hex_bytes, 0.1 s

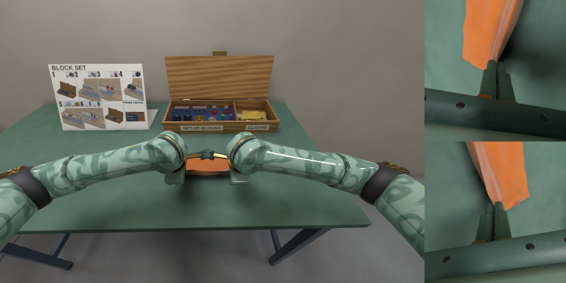R 72 428 317, -1 89 45, 0 -45 89, 2. L -101 429 316, -1 90 44, 0 44 -90, 2. Base. Head 0 43. Camera 1342, 0 68 73, 100 0 0

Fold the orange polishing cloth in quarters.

80179D80F7A48007FEFB07FC8678138528067FCF99800800800800800
